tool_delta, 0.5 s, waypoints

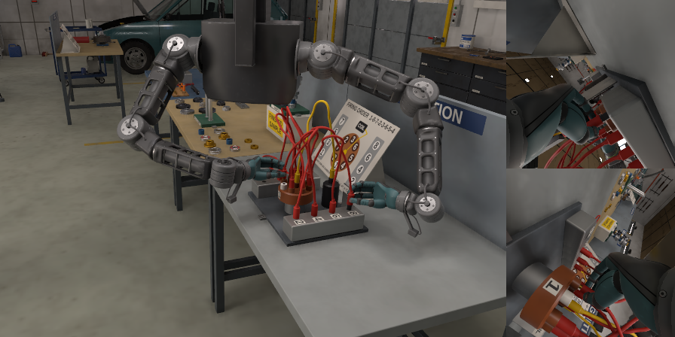R 104 561 1285, 99 11 6, -7 9 99, 9, tips 16 38 124, 21 62 126, 3 61 125, -12 56 121. L 316 594 1181, -100 6 2, -2 -1 -100, 13, tips 15 -33 124, 21 -60 125, 4 -60 126, -13 -55 122. Base. Camera 1500, 1 39 92, 100 -2 0

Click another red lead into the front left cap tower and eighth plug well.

R516502498500500500491t504533483i499477491m501488495r500500500 L524498501499499499487t504465484i499520492m501513494r501502500 B500500500
